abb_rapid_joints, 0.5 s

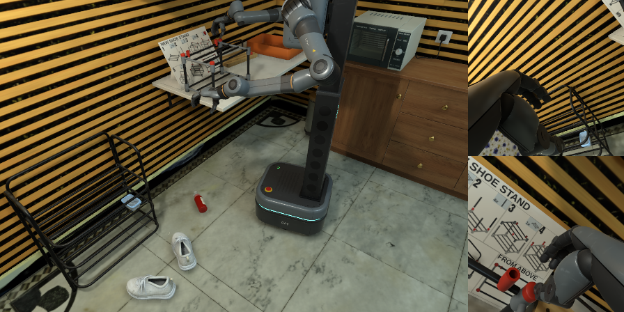R joints 25 57 -36 106 17 -66 67, 642 -300 1054, 20 -5 -98, 93 -29 21, 33, tips 16 25 122, 26 75 125, 6 75 125, -15 75 121. L joints -47 47 3 123 6 -12 38, 393 419 956, 41 -2 -91, -91 0 -41, 60, tips 17 -9 124, 27 -85 125, 6 -85 125, -16 -85 121. Torso joints 784. Base. Camera -221 1557 1642, 31 -74 -60, -93 -37 -2
T_ROB_R: MoveAbsJ [25.2,56.6,-35.8,106.3,17.0,-66.1,66.9], vmax, fine, tool0;
T_ROB_R: g_MoveTo 33.4;
T_ROB_R: Set_thumb [15.5,25.3,122.5];
T_ROB_R: Set_index [26.1,75.1,124.8];
T_ROB_R: Set_middle [5.6,75.3,124.8];
T_ROB_R: Set_ring [-15.1,75.0,120.9];
T_ROB_L: MoveAbsJ [-46.9,47.2,2.8,122.8,6.3,-12.0,38.5], vmax, fine, tool0;
T_ROB_L: g_MoveTo 59.6;
T_ROB_L: Set_thumb [17.0,-8.6,123.9];
T_ROB_L: Set_index [27.0,-84.7,125.1];
T_ROB_L: Set_middle [5.6,-84.8,124.9];
T_ROB_L: Set_ring [-16.0,-85.4,121.2];
Set_torso [784.1];
Set_base [0.0,0.0,0.0];

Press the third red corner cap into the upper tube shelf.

T_ROB_R: MoveAbsJ [22.0,61.5,-32.4,111.0,15.7,-67.1,69.4], vmax, fine, tool0;
T_ROB_R: g_MoveTo 58.3;
T_ROB_R: Set_thumb [18.9,4.7,124.1];
T_ROB_R: Set_index [26.1,78.1,124.8];
T_ROB_R: Set_middle [5.6,78.3,124.8];
T_ROB_R: Set_ring [-15.1,78.0,120.9];
T_ROB_L: MoveAbsJ [-47.6,47.2,3.3,123.3,6.3,-11.8,38.5], vmax, fine, tool0;
T_ROB_L: g_MoveTo 60.0;
T_ROB_L: Set_thumb [17.1,-8.4,123.9];
T_ROB_L: Set_index [27.1,-84.9,125.1];
T_ROB_L: Set_middle [5.6,-84.9,125.0];
T_ROB_L: Set_ring [-16.1,-85.5,121.2];
Set_torso [783.2];
Set_base [0.1,0.0,0.1];
